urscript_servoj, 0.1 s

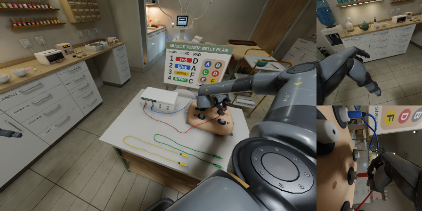R joints 83 97 -116 96 -144 92 -101, 370 -666 123, -55 -60 -58, 51 -79 34, 0, tips 15 41 105, 24 46 107, 6 44 68, -13 41 61. L joints 43 105 -38 111 -112 55 -85, 579 364 266, 40 -27 -88, -64 -77 -6, 71, tips 17 13 122, 29 -105 124, 6 -44 75, -13 -40 67. Torso joints 572. Base. Head -27 42. Camera 123 -37 594, 66 -34 -67, -45 -89 0
servoj([1.4449, 1.6906, -2.0175, 1.6781, -2.5203, 1.6125, -1.7711]) # right
rq_move(255) # right
set_thumb([0.015, 0.041, 0.105]) # right
set_index([0.024, 0.046, 0.107]) # right
set_middle([0.006, 0.044, 0.068]) # right
set_ring([-0.013, 0.041, 0.061]) # right
servoj([0.7584, 1.8354, -0.6719, 1.9455, -1.9481, 0.9680, -1.4825]) # left
rq_move(67) # left
set_thumb([0.017, 0.013, 0.122]) # left
set_index([0.029, -0.105, 0.124]) # left
set_middle([0.006, -0.044, 0.075]) # left
set_ring([-0.013, -0.040, 0.067]) # left
set_torso([0.572])
set_base([0.000, 0.000, 0.0000])
set_head([-0.4718, 0.7330])

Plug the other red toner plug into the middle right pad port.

servoj([1.4244, 1.6634, -2.0203, 1.6590, -2.5111, 1.5999, -1.7529]) # right
set_thumb([0.019, 0.052, 0.100]) # right
set_index([0.023, 0.034, 0.098]) # right
set_middle([0.006, 0.044, 0.066]) # right
set_ring([-0.013, 0.041, 0.059]) # right
servoj([0.7623, 1.8246, -0.6708, 1.9418, -1.9535, 0.9779, -1.4841]) # left
rq_move(66) # left
set_index([0.029, -0.105, 0.123]) # left
set_head([-0.4696, 0.7338])
